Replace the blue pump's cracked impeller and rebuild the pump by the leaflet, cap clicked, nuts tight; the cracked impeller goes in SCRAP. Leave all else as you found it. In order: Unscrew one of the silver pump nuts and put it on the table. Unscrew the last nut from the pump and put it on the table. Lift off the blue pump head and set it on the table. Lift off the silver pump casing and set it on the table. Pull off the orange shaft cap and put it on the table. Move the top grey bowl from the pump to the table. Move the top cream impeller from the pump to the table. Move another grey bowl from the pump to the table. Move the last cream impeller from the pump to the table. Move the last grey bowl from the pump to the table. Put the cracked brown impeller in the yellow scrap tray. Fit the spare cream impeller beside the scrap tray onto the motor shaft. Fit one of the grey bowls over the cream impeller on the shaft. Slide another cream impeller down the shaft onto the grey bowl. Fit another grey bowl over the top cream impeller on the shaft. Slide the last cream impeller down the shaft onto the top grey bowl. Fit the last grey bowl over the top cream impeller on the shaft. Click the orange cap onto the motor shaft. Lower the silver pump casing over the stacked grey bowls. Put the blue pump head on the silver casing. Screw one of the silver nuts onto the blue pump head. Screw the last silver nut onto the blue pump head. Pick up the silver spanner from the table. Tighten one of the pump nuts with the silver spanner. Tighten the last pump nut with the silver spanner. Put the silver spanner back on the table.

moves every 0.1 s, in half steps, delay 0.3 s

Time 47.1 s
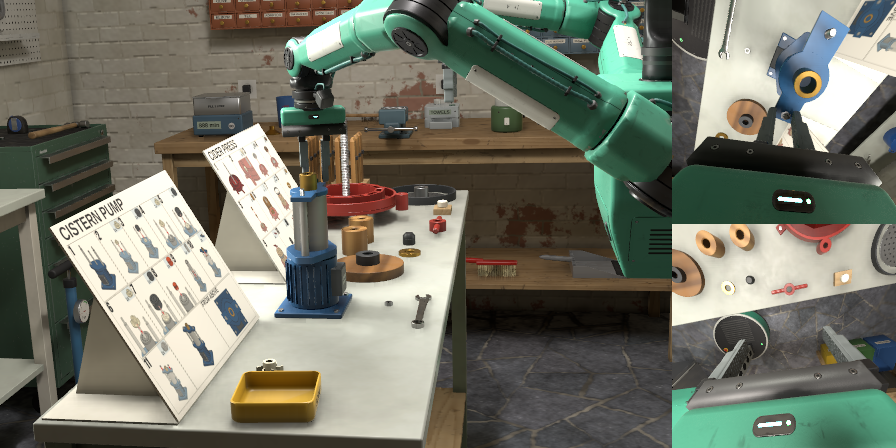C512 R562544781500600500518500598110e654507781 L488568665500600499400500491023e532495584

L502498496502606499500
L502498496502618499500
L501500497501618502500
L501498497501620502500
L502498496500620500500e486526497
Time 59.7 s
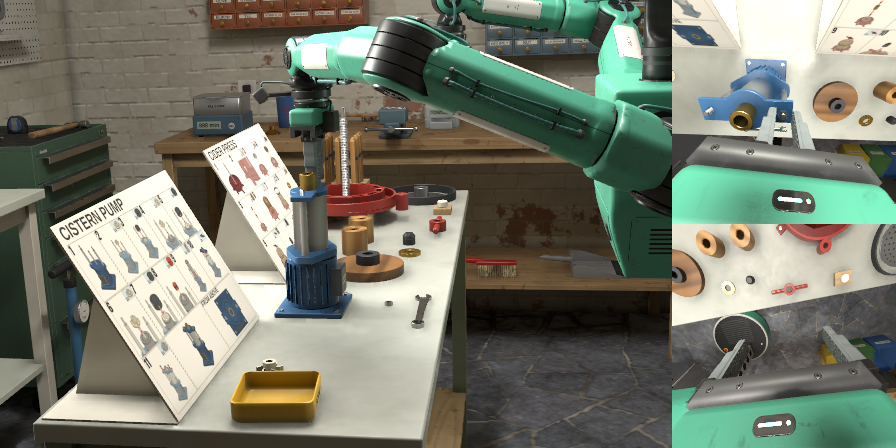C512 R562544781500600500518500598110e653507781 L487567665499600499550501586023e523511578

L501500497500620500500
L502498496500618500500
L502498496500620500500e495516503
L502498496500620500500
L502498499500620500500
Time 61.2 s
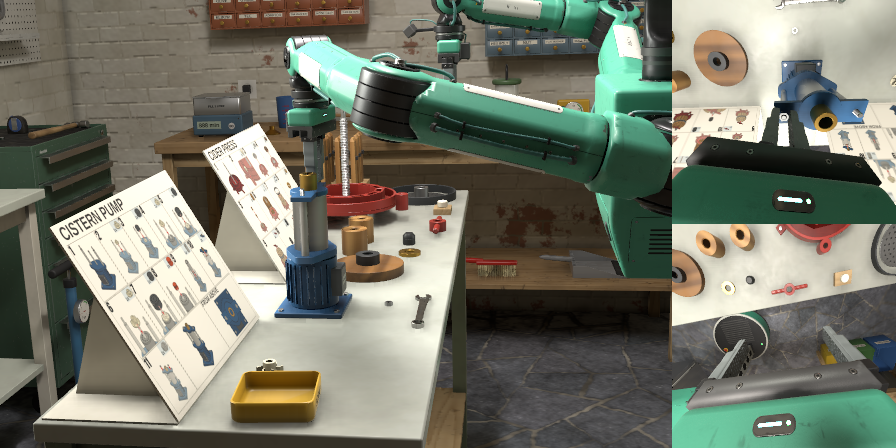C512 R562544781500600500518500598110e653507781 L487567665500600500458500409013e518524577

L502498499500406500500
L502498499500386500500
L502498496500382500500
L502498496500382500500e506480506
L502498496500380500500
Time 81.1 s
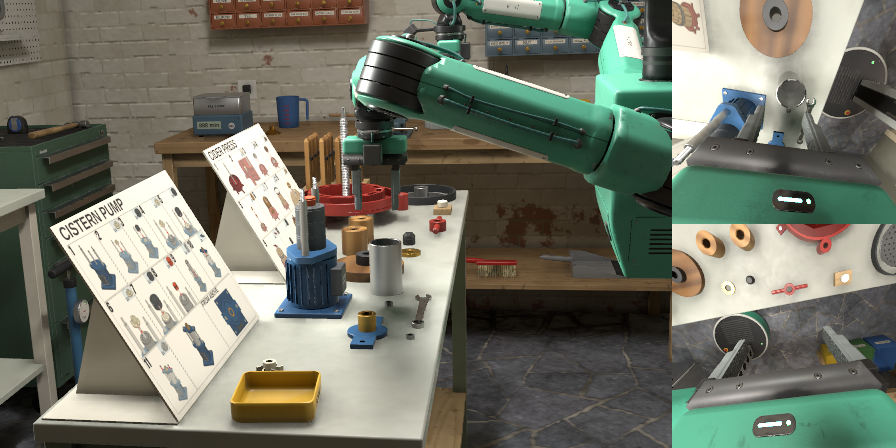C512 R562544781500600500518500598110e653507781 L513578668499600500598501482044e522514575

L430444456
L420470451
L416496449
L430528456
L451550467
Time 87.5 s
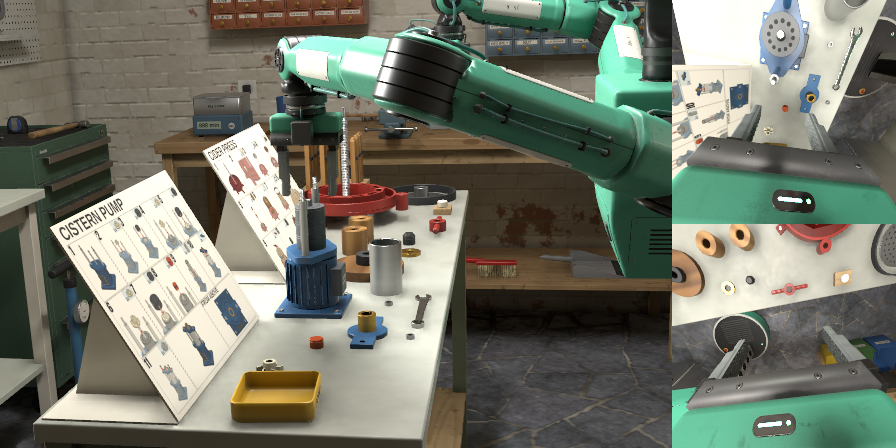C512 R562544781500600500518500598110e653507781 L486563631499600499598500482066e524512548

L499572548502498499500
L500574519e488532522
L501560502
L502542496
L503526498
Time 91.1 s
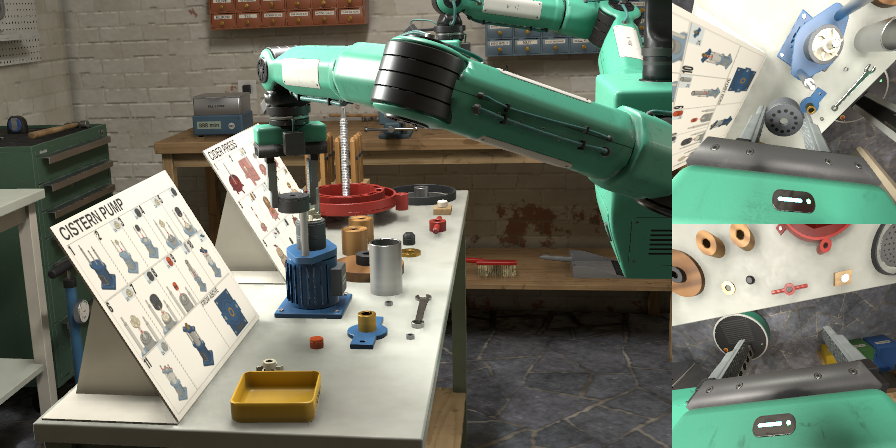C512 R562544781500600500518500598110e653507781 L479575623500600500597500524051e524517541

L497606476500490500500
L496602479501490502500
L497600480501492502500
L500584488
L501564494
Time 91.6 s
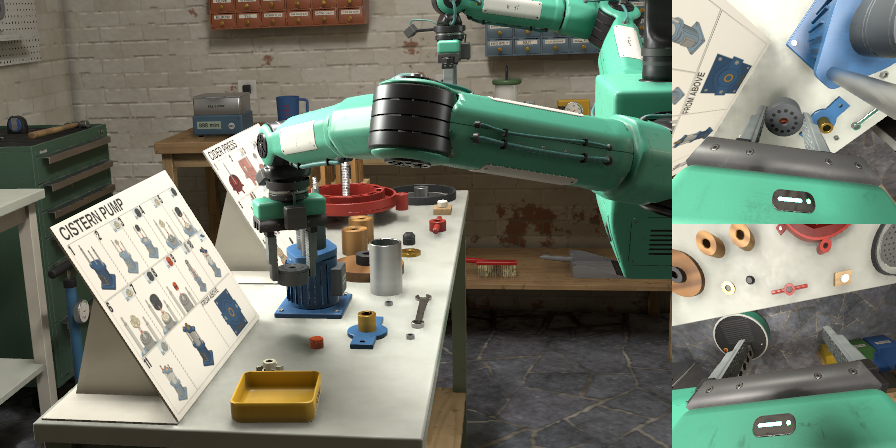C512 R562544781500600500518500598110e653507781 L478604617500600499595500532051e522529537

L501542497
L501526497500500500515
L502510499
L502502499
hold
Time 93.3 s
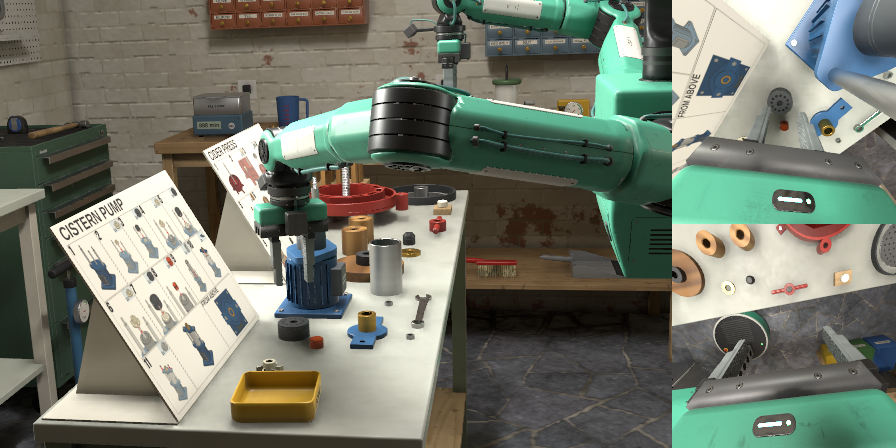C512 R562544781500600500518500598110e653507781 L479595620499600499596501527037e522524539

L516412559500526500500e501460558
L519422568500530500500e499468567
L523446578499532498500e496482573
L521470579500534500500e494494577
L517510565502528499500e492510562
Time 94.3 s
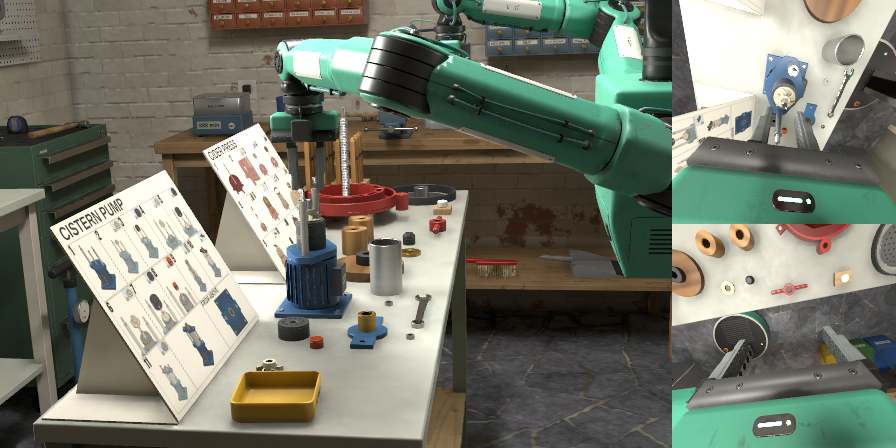C512 R562544781500600500518500598110e653507781 L485572651500600499599500483032e521516565

hold
L501502497
hold
L502498496500500500467
hold
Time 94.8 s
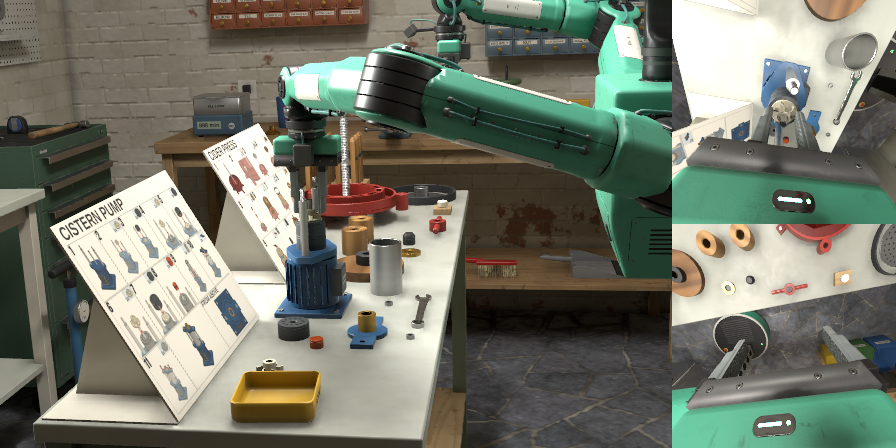C512 R562544781500600500518500598110e653507781 L485579651499600500598500482032e520519564

hold
hold
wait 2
L501482497
L501464497
L503448498
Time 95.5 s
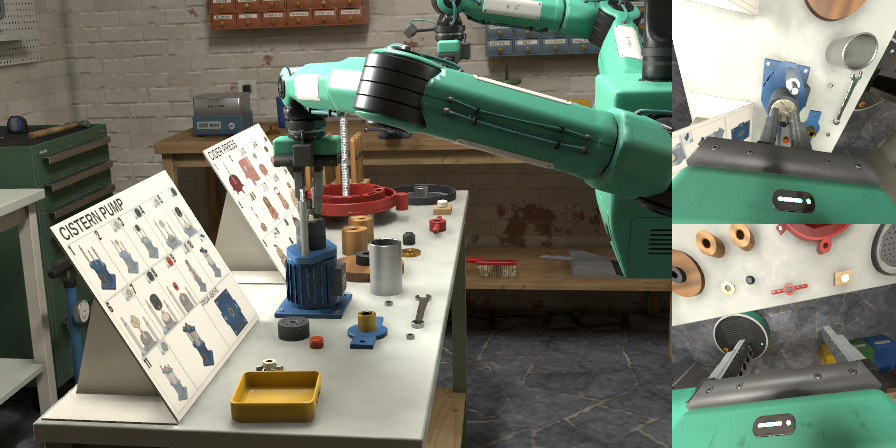C512 R562544781500600500518500598110e653507781 L485579651500600500598500482018e520519564

L503442498
L503430498
L504424491
L506436461
L509462424
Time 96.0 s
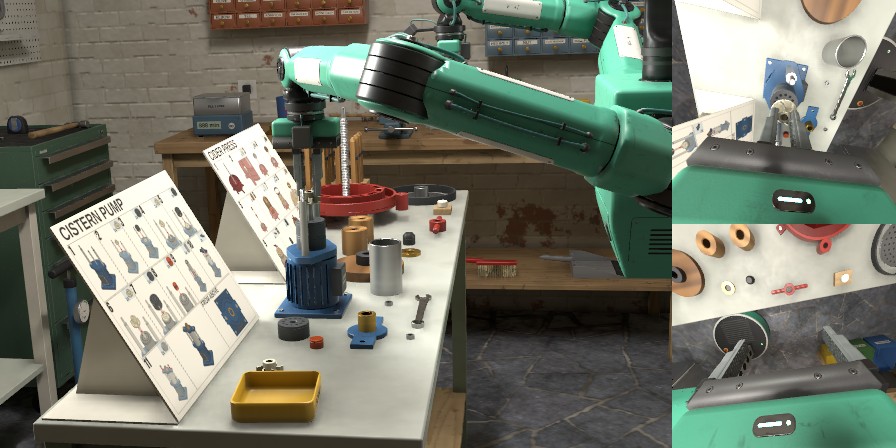C512 R562544781500600500518500598110e653507781 L485568651500600500598500483018e521514565

L509492398e512494410
L509512390
L510536399
L510558414
L509574421
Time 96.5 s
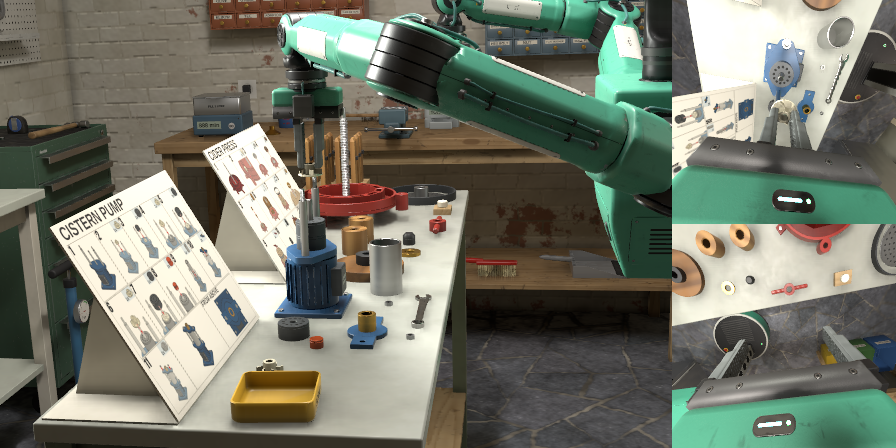C512 R562544781500600500518500598110e653507781 L487558635499600500598501483018e525510547

L507580425
L508582429e511538439
L508584429e515536441
L509584428
L509582428
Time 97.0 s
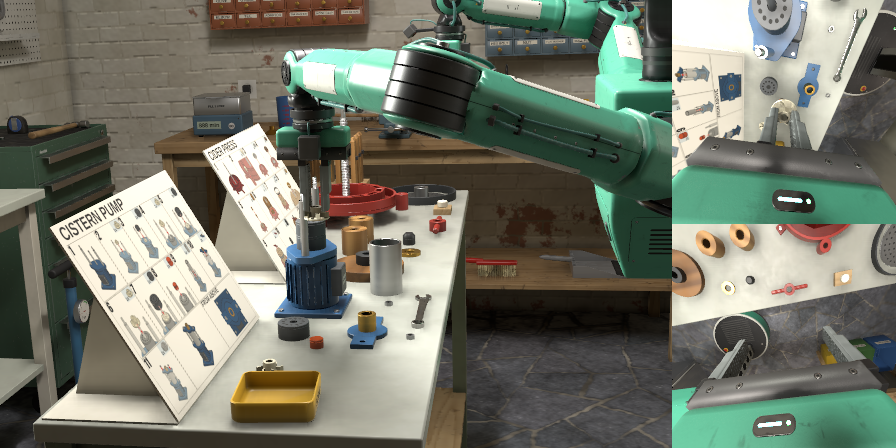C512 R562544781500600500518500598110e653507781 L489575614500600500598500482018e529520527

L508580429
L508584429
L506584435
L507582446e514536470
L503572467498500501500e504526488
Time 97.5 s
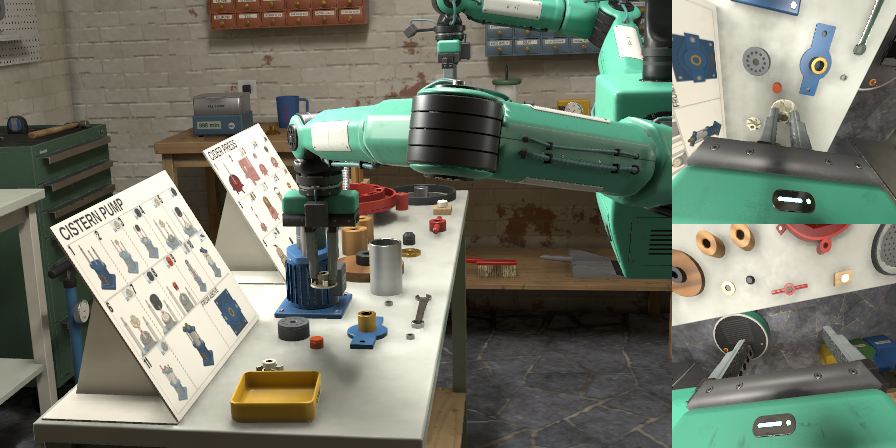C512 R562544781500600500518500598110e653507781 L492598596500600500598500482018e535531512

L503560486e498522497
L501540497e493516507
L502524499500500500514
L502510499
hold
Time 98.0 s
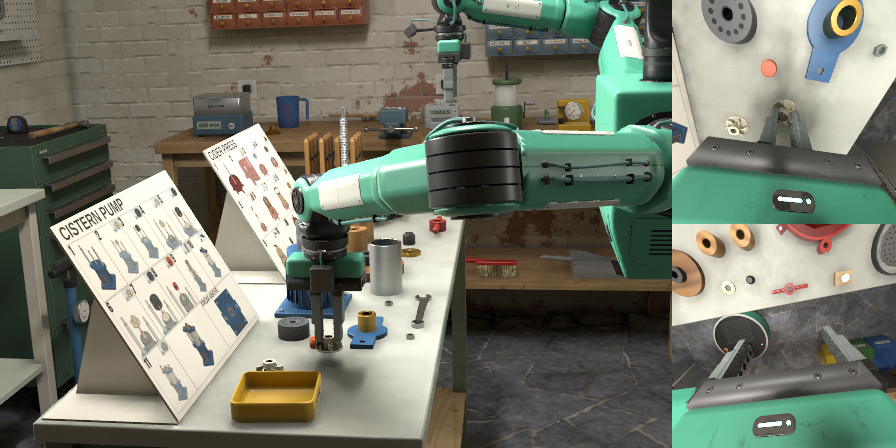C512 R562544781500600500518500598110e653507781 L493617586500600499598500482018e536538508

hold
hold
hold
L502480499
L501460502501500502504
L500434514
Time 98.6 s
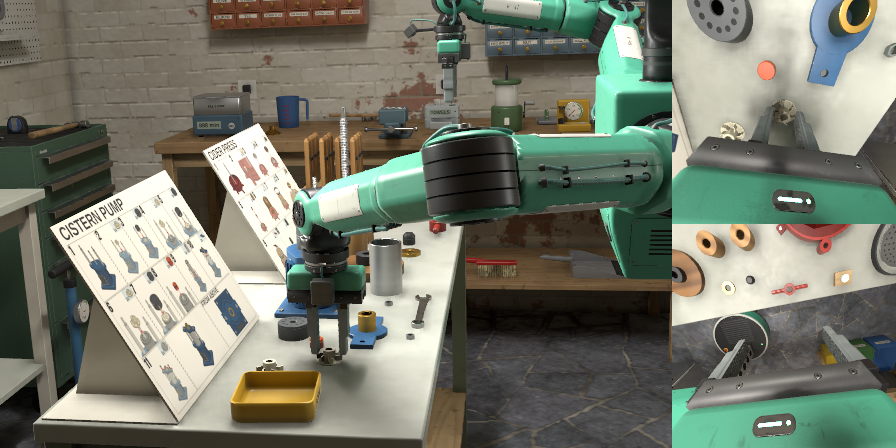C512 R562544781500600500518500598110e653507781 L493619586500600499598500482032e536539508

L500420531500500500506
L499412550
L495412564500500500506e475456554
L495414571e473456559
L496414573502500499506e475456563
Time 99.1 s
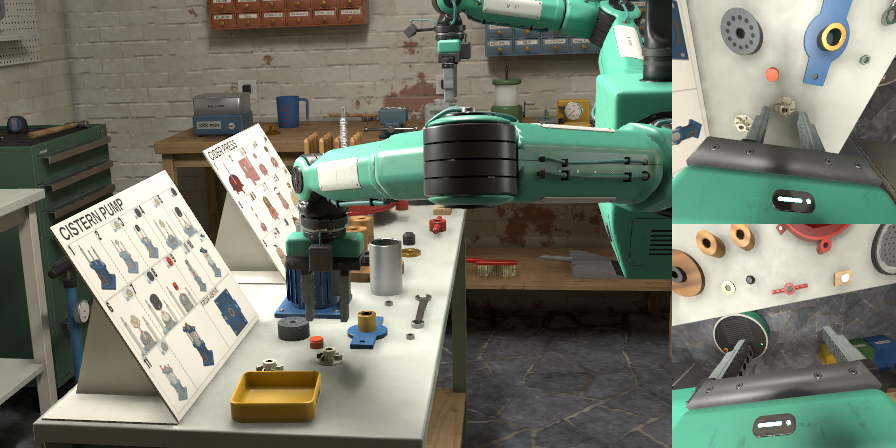C512 R562544781500600500518500598110e653507781 L492603593499600499598501482042e535533511

L495412571
L495412571500500500506
L495414571
L495414571500500500505
L495420574
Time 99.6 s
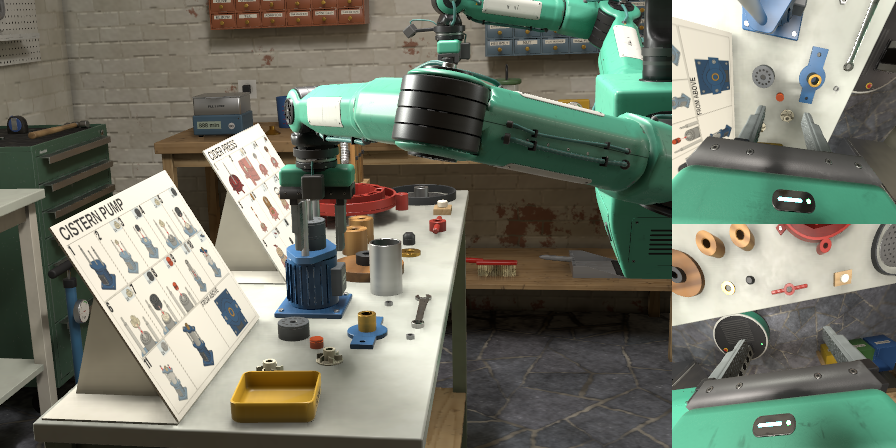C512 R562544781500600500518500598110e653507781 L490580612500600499598500482060e528521527

L494430581e489464585
L495456593e488472597
L493482601
L493518599
L493546582
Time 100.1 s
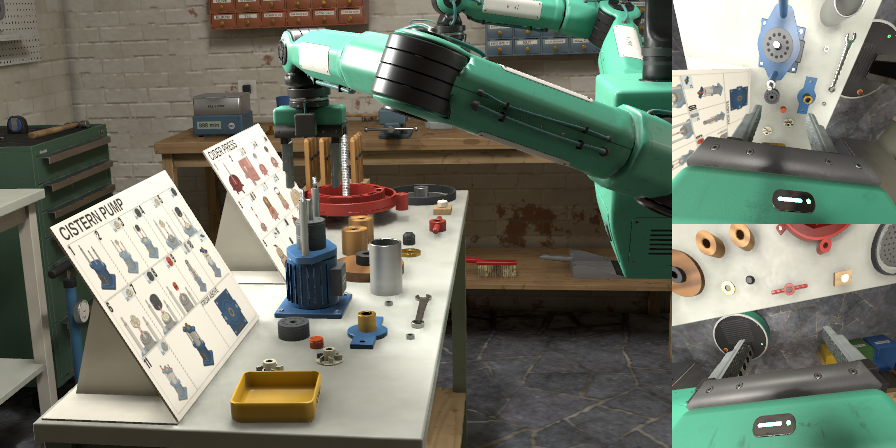C512 R562544781500600500518500598110e653507781 L487562634500600499598500483065e525511548

L495576548
L498592515
L501584497
L503564493
L502542496
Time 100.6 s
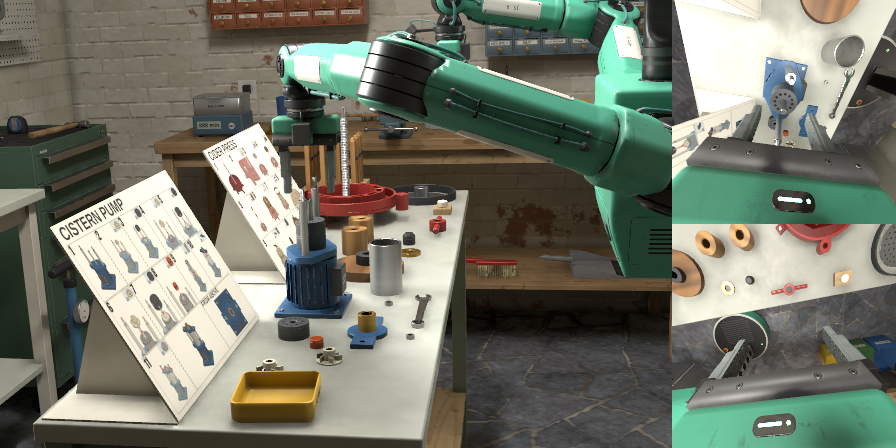C512 R562544781500600500518500598110e653507781 L485575652500600499598500482065e520518565

L502526499
L502512499
hold
hold
L502498496502500499460
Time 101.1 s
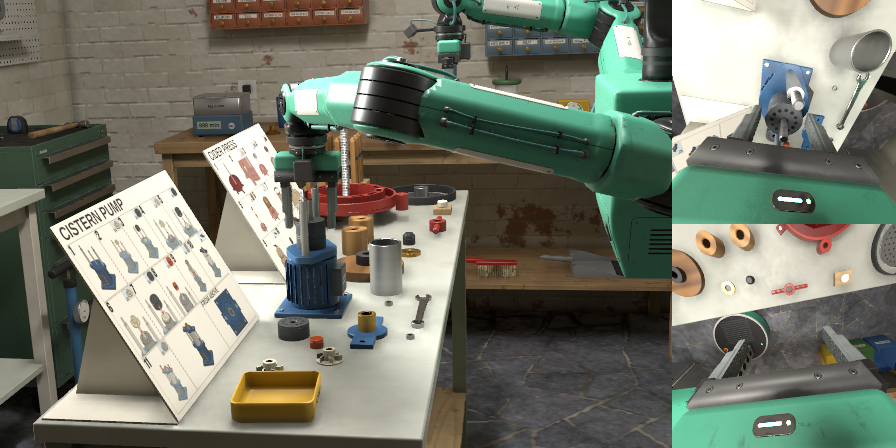C512 R562544781500600500518500598110e654507781 L485586652499600499598500482065e518523564

L502498496500500500460
L501498497500500500460
L501498497500500500490
L501498497500500500490
L502498496500500500490
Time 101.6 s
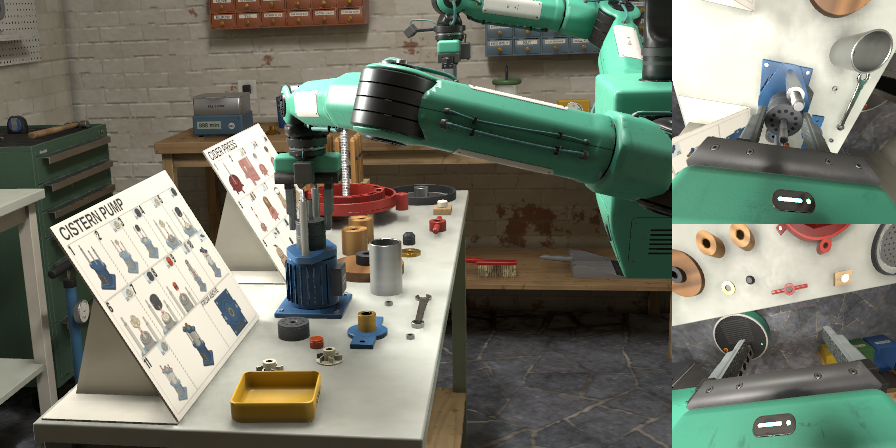C512 R562544781500600500518500598110e653507781 L485586651500600499598500482051e518523564

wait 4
L502482496e503488505
L502464496
L502448496
L502444496
L502442496
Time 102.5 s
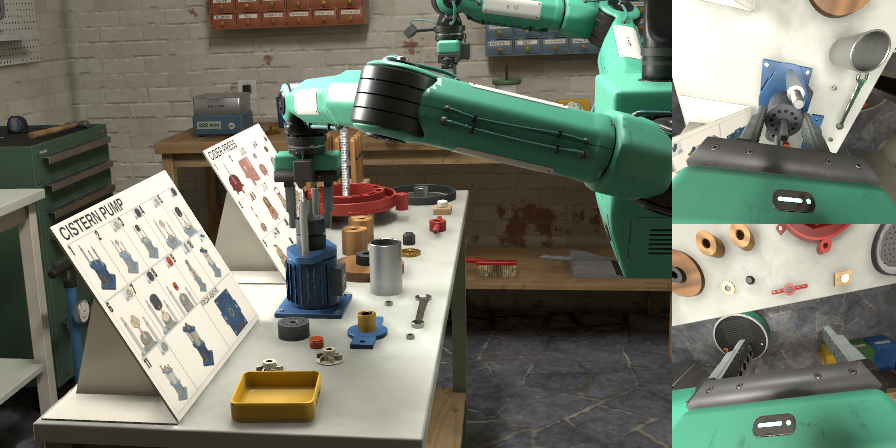C512 R562544781500600500518500598110e654507781 L485583651500600499598500482051e519521564

L502440496
L503432498
L501428494
L491436468
L486454436
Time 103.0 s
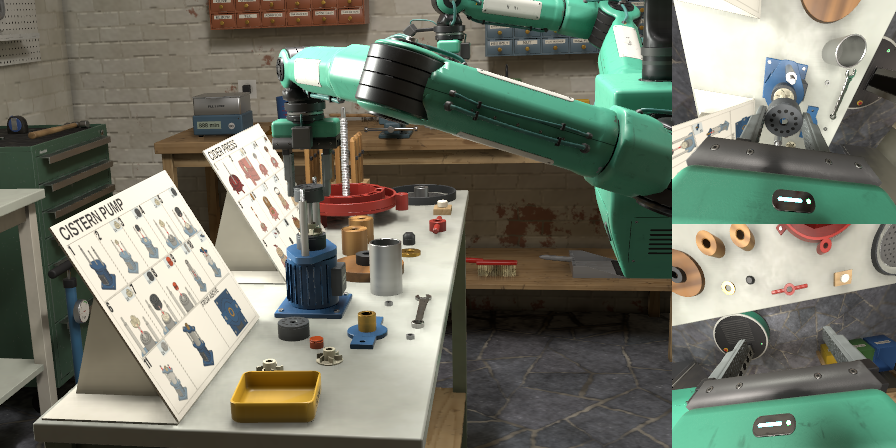C512 R562544781500600500518500598110e653507781 L485568651500600499598500482051e521515565

L479478409e508492434
L476500397
L477524399
L480544408
L483566423
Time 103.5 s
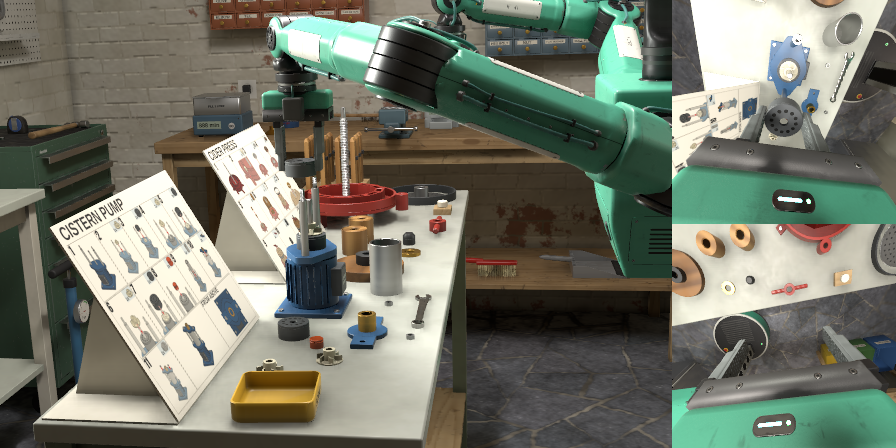C512 R562544781500600500518500598110e653507781 L481559634500600500598500482051e524511551

L483582435
L486590440e500542458
L488590444e502540458
L488590444e503542460
L487588442
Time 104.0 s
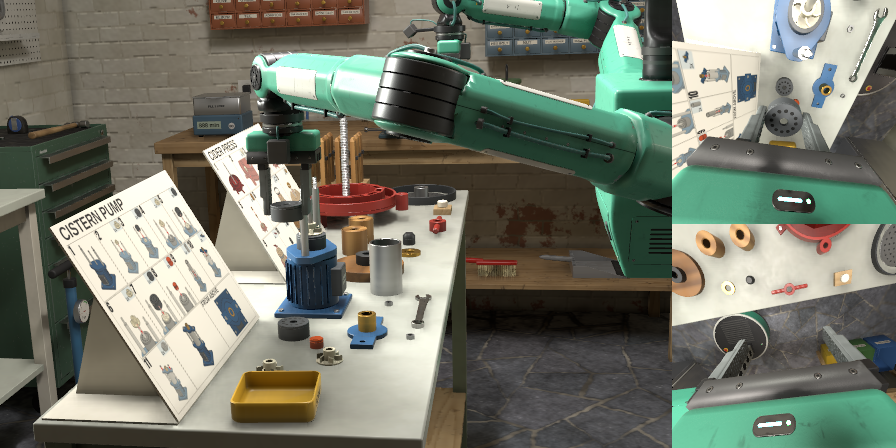C512 R562544781500600500518500598110e654507781 L476577615500600499598500482051e525521535

L487590442
L487590442
L489588448
L490584457
L496574474e499530494
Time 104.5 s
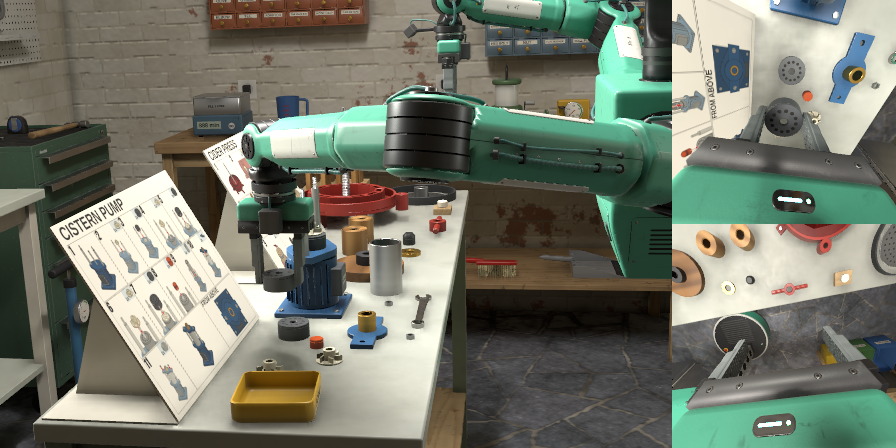C512 R562544781500600500518500598110e653507781 L473601600500600499598500482051e526533525

L500560488
L501538497
L502526499500500500515
L502510499
hold
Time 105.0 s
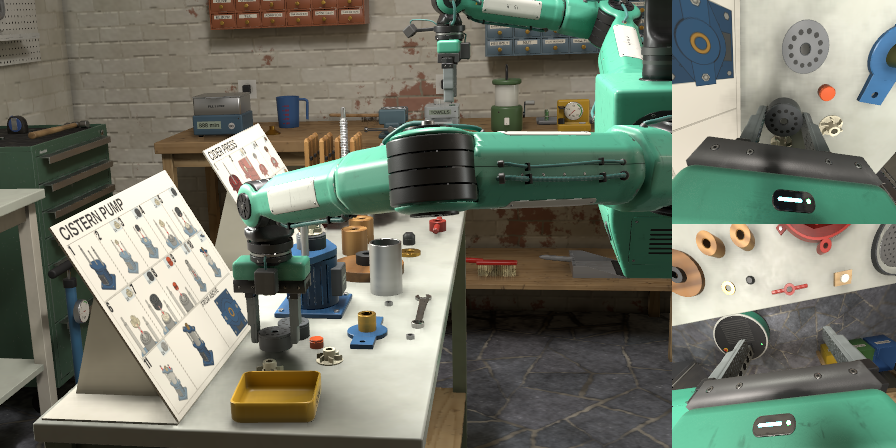C512 R562544781500600500518500598110e653507781 L472619594500600500598500482051e526540522

hold
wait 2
L501480497
L502458499501500502494
L504430507
L508414516500500500481
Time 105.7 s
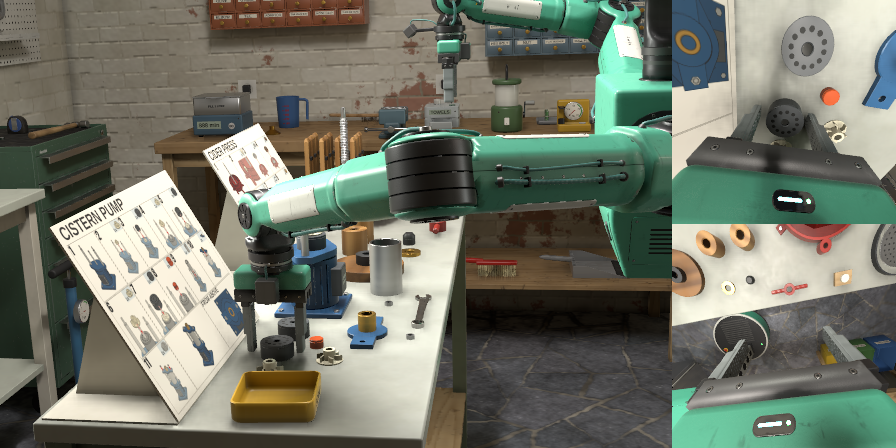C512 R562544781500600500518500598110e653507781 L472620595500600499598500482066e526541522

L512406535
L516406552500500500490e492454536
L518408567e489450550
L520412573
L523422578
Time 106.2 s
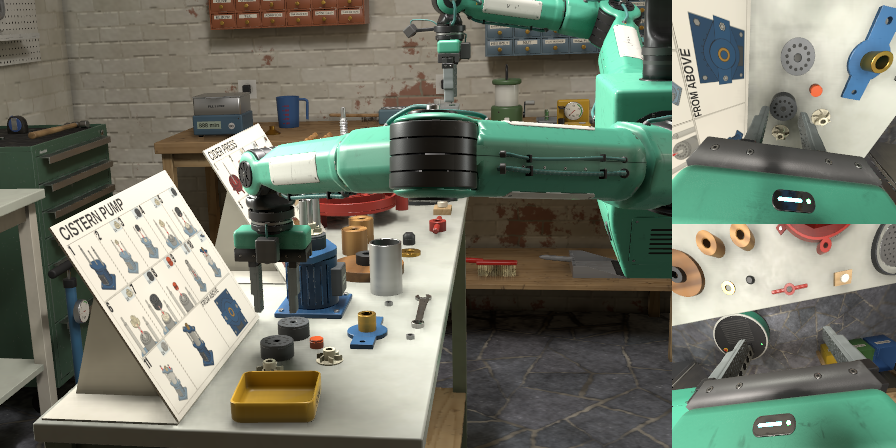C512 R562544781500600500518500598110e653507781 L473601600500600500598500482034e527531525

L525430581
L525432586
L525434586
L525434588
L526442590
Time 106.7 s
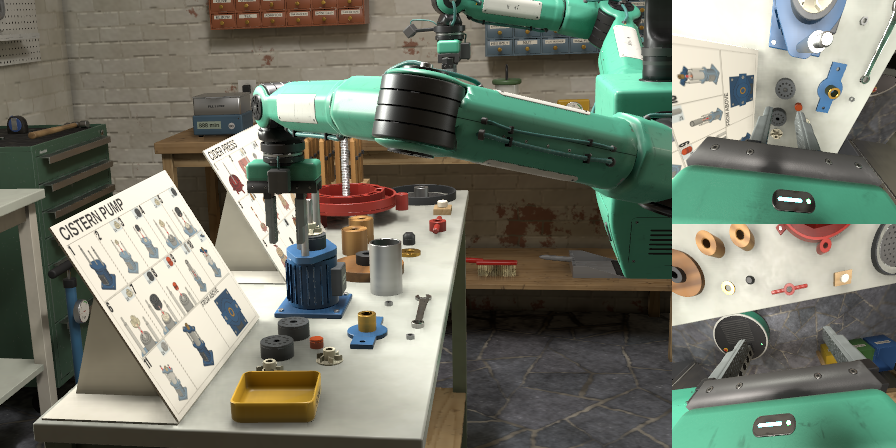C512 R562544781500600500518500598110e653507781 L478580621499600499598500482034e523521541

L529460595e497476589
L528486593e497486589
L518536562
L508576524
L501582497
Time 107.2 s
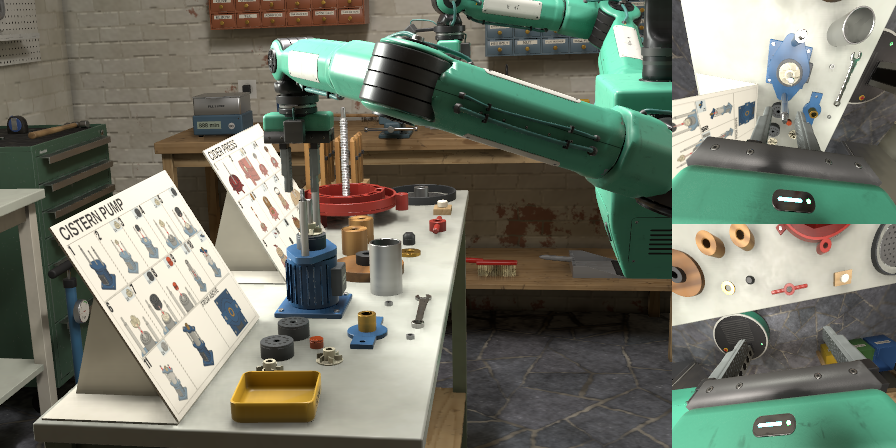C512 R562544781500600500518500598110e653507781 L484566646499600499598500482034e522514562

L501564494
L501542497
L503526501
L502510499500500500500
hold
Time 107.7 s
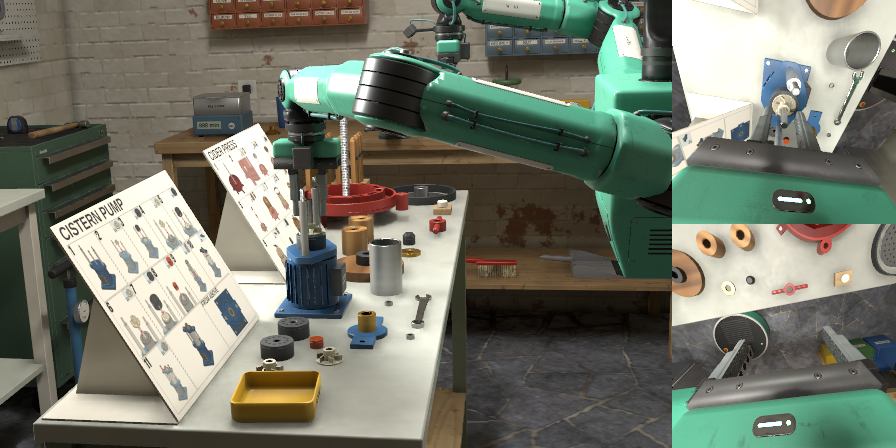C512 R562544781500600500518500598110e653507781 L485583651500600500598500482034e519522564

L501500494
L502500496500500500466
hold
hold
hold
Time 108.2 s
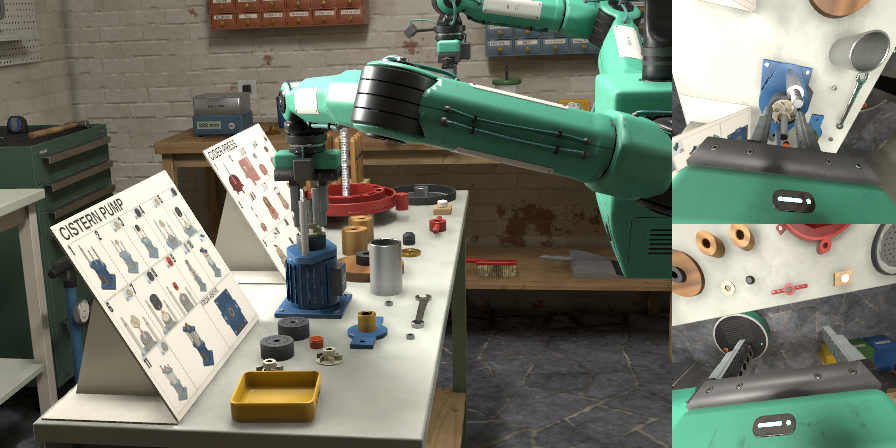C512 R562544781500600500518500598110e653507781 L485585651500600499598500482034e518523564

hold
hold
L501480497
L501462497
L503448498
L503444498
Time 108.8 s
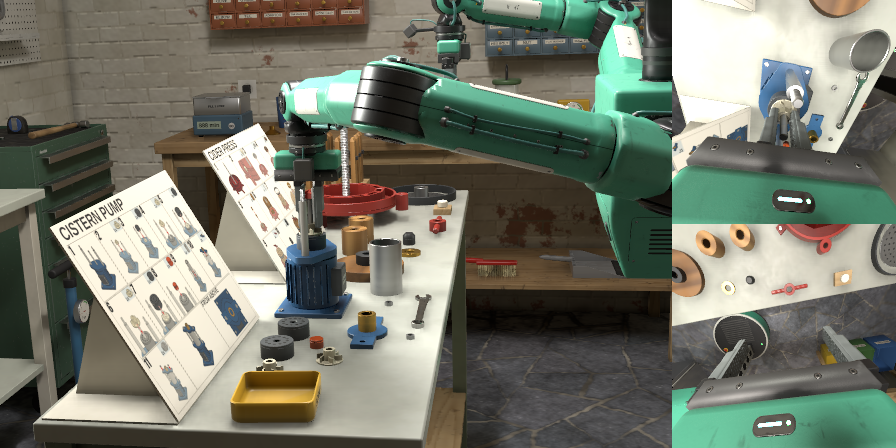C512 R562544781500600500518500598110e653507781 L485584651500600499598500482018e519522564

L502442496
L502440496e510472508
L503430498e512466511
L504424491e513466506
L510436463
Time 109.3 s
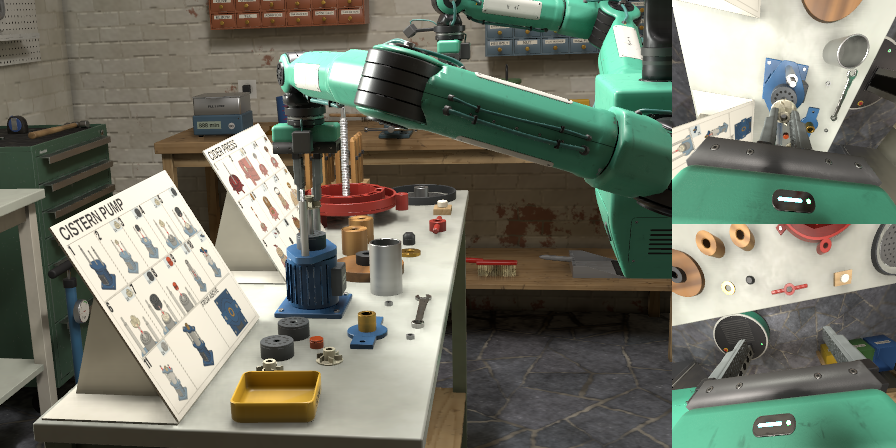C512 R562544781500600500518500598110e654507781 L485570651500600499598500482018e521516565

L515460429
L520488405
L521512395
L523536401
L523552408e513526412
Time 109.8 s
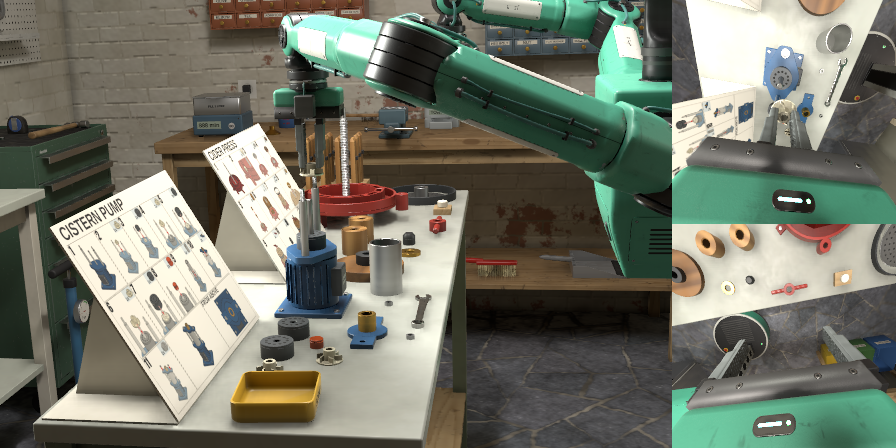C512 R562544781500600500518500598110e653507781 L488558639499600499598501482018e524510553

L521564413e516528417
L518566416
L518568416
L520570415
L520570415
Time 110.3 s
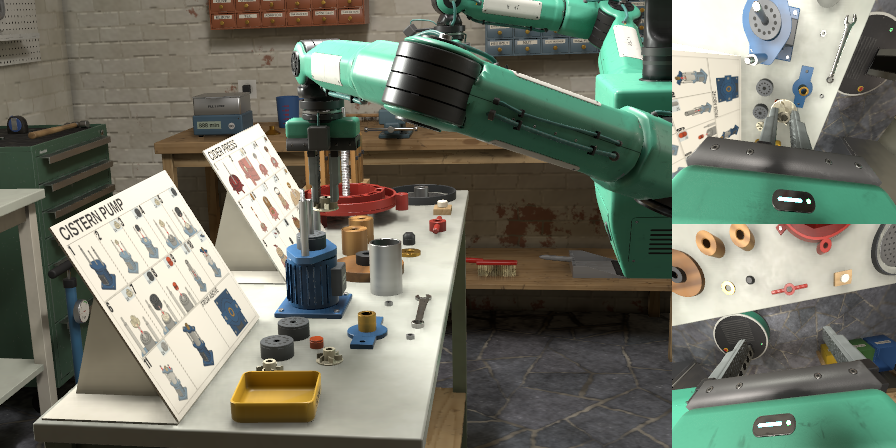C512 R562544781500600500518500598110e653507781 L494571616500600499598500482018e529517529

L519568417
L519570417e535538431
L520570415e540534432
L519568417
L519568417
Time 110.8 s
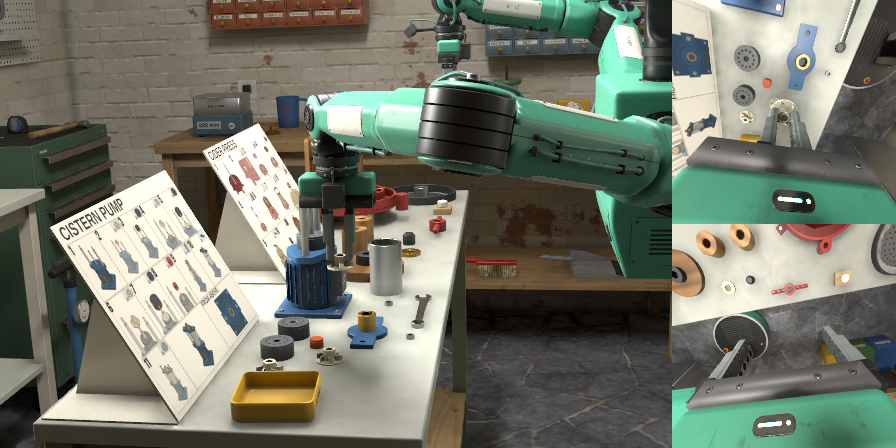C512 R562544781500600500518500598110e653507781 L499590594500600500598500482018e537528509

L518572423
L515574434
L510568459498500501500
L505556485e499518498
L502540499e493506504
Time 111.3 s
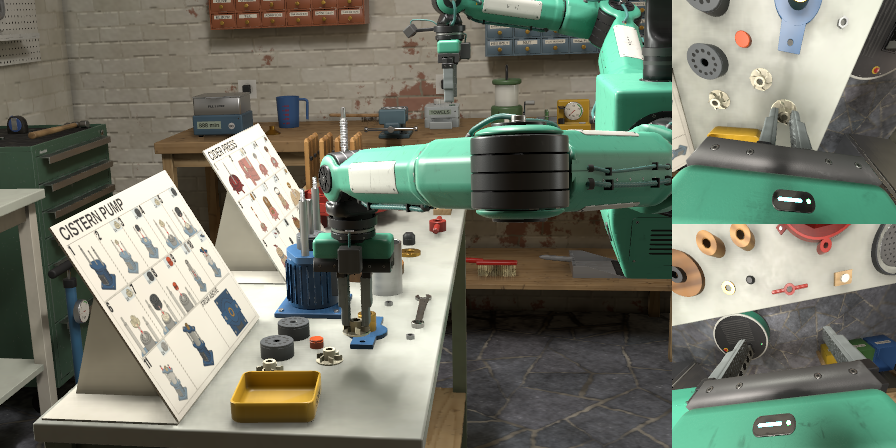C512 R562544781500600500518500598110e653507781 L504609574500600500598500482018e549538494

L500526500500500500514
L502512499
hold
L502498499
hold
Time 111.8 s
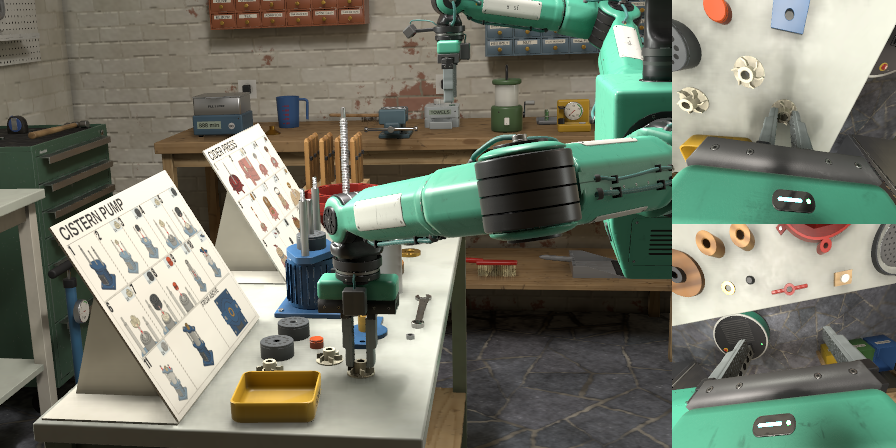C512 R562544781500600500518500598110e653507781 L504619572500600499598500482032e549541494

hold
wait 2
L502480499
L501460502501500502503
L498440515
L495428534500500500505
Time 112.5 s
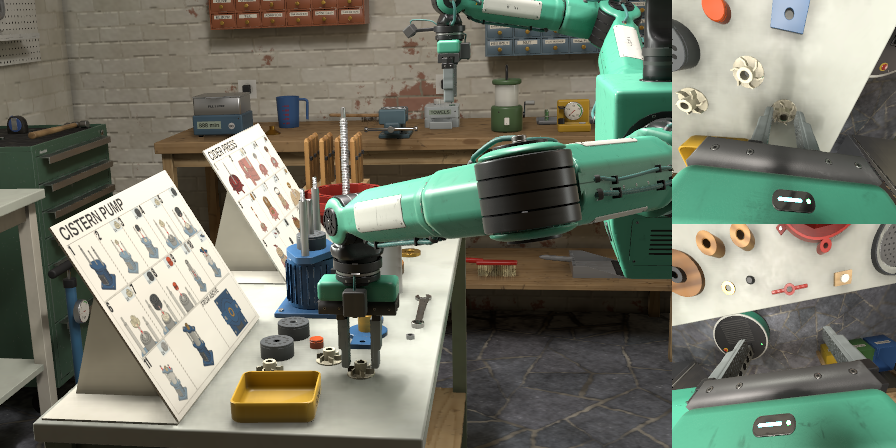C512 R562544781500600500518500598110e653507781 L504618572500600499598500482032e549540494

L488422557
L486424572500500500505e455458556
L485428578e453456565
L486426580500500500505e456460565
L486428580e458462569
